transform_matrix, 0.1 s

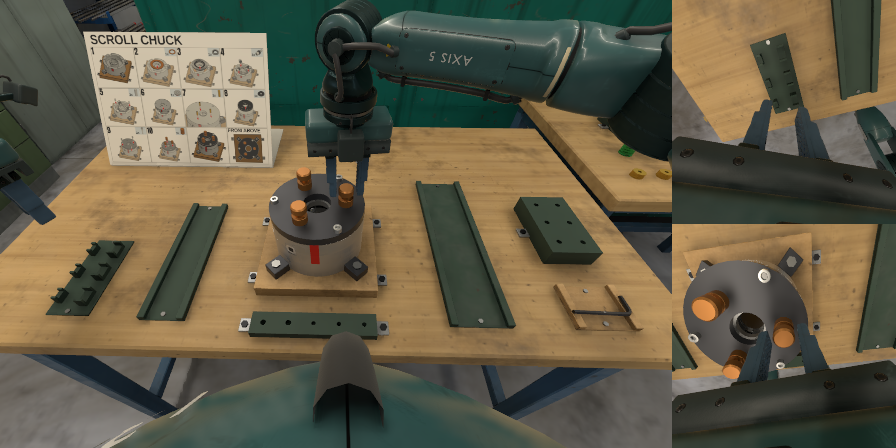R 479 -4 1021, -1 -1 -100, 11 -99 1, 32. L 409 443 1027, 1 0 -100, -49 -87 -1, 29. Base. Head 2 47. Camera 109 2 1331, 68 2 -73, 3 -100 0
right matrix: 0.994 0.109 -0.006 0.479 0.109 -0.994 -0.006 -0.004 -0.006 0.006 -1.000 1.021; gripper: 0.032
left matrix: 0.871 -0.491 0.013 0.409 -0.491 -0.871 0.002 0.443 0.010 -0.008 -1.000 1.027; gripper: 0.029
base: 0.000 0.000 0.000
head: 0.028 0.820

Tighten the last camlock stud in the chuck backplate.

right matrix: 0.994 0.105 -0.008 0.479 0.105 -0.994 -0.007 -0.004 -0.009 0.006 -1.000 1.021
